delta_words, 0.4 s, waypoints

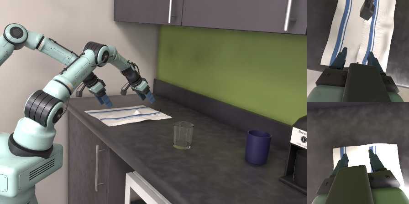R -5 402 1687, 49 77 41, 65 -1 -76, 64. L -210 402 1546, 48 82 32, 56 -1 -83, 65. Camera 1373, 1 24 97, 100 -6 0

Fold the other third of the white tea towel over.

R left 43 down 1 away 93 tipaway 3 ccw 6 tipright 4 open 4 L left 70 away 73 tipnear 1 open 3
